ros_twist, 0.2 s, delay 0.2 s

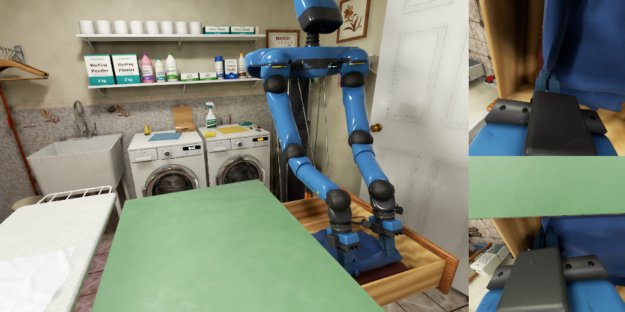R 688 -203 84, 30 2 -95, -95 -9 -30, 5. L 667 -17 83, 30 2 -95, -95 -8 -31, 8. Base. Camera 1223 -672 697, -93 19 -32, 22 98 -4

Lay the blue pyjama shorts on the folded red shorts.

right_twist: {linear: {x: 0.002, y: 0.007, z: -0.018}, angular: {x: 0.00, y: 0.00, z: 0.00}}
right_gripper: {position: 0.000}
left_twist: {linear: {x: 0.007, y: 0.004, z: -0.016}, angular: {x: 0.00, y: 0.00, z: 0.00}}
left_gripper: {position: 0.006}
cmd_vel: {linear: {x: 0.000, y: 0.000}, angular: {z: 0.00}}
